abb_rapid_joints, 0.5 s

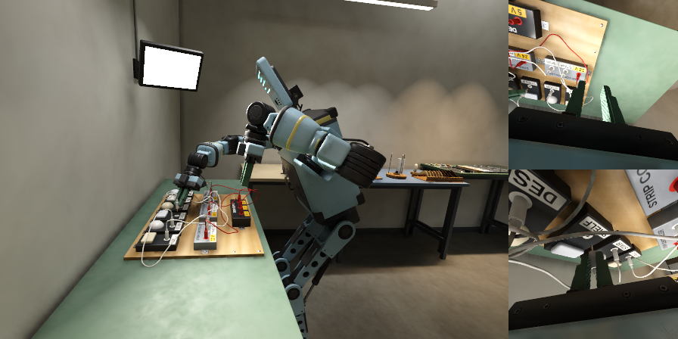R joints 109 -1 -96 64 82 -42 8, 610 165 77, 32 56 -76, -87 50 0, 10. L joints 149 89 -98 128 -81 101 -139, 367 419 244, 20 1 -98, -3 100 0, 27. Torso joints 417. Base. Camera 443 1168 443, -13 -97 -21, -99 13 5
T_ROB_R: MoveAbsJ [109.5,-1.0,-95.8,64.1,81.9,-42.1,8.1], vmax, fine, tool0;
T_ROB_R: g_MoveTo 10.2;
T_ROB_L: MoveAbsJ [149.5,89.2,-97.7,127.5,-81.2,101.4,-139.3], vmax, fine, tool0;
T_ROB_L: g_MoveTo 26.6;
Set_torso [416.8];
Set_base [0.0,0.0,0.0];

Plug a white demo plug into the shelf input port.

T_ROB_R: MoveAbsJ [108.4,-1.1,-97.5,62.9,82.5,-40.0,7.2], vmax, fine, tool0;
T_ROB_R: g_MoveTo 0.5;
Set_base [0.0,-0.2,0.0];
